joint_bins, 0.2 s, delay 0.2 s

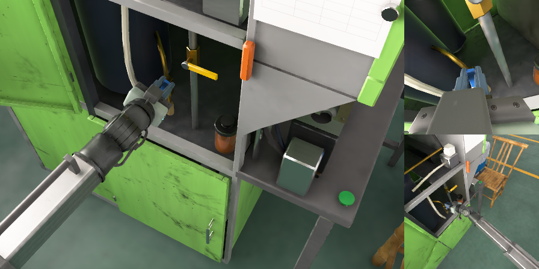R joints -83 91 190 206 33 -24 -14, 138 1093 949, -11 94 -32, 94 -1 -34, 16. Camera 574 487 1805, -27 50 -82, 88 48 0

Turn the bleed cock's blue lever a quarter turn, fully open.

124 128 127 127 92 132 134 0
